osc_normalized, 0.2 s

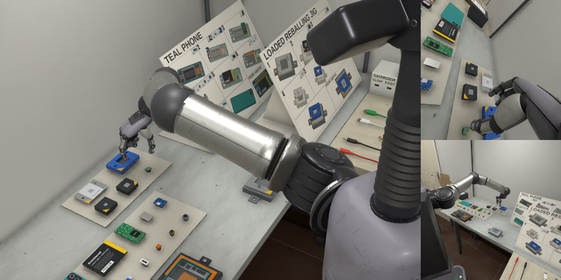R 278 -633 98, 0 0 -100, 100 -5 0, 35, tips 13 6 105, 13 71 105, 5 37 63, -8 34 55. Base. Camera 454 375 900, -27 -74 -61, -92 38 -6

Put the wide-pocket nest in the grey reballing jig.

[0.071, 0.025, -0.040, 0.000, 0.001, 0.222, 0.26, 0.001, -0.029, 0.001, 0.000, 0.008, 0.000, 0.001, 0.000, -0.007, -0.006, 0.002, 0.000, 0.000, 0.000, 0.000]
